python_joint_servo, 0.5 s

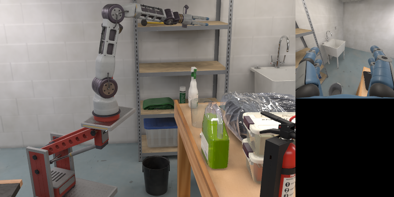R joints -52 6 96 49 -3 39, 706 553 542, 64 75 -16, 77 -64 4, 126, tips 18 -74 147, 18 74 147, -18 74 147, -18 -74 147. Torso joints 443. Base. Camera 1203 -1556 702, -37 88 -31, 92 38 -2
arm.servo_j([-0.915, 0.101, 1.675, 0.854, -0.060, 0.687])
arm.gripper.move(0.126)
arm.move_thumb(0.018, -0.074, 0.147)
arm.move_index(0.018, 0.074, 0.147)
arm.move_middle(-0.018, 0.074, 0.147)
arm.move_ring(-0.018, -0.074, 0.147)
torso.move(0.443)
base.move(0.000, 0.000, 0.000)

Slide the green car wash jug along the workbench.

arm.servo_j([-0.778, 0.167, 1.682, 0.979, -0.265, 0.686])
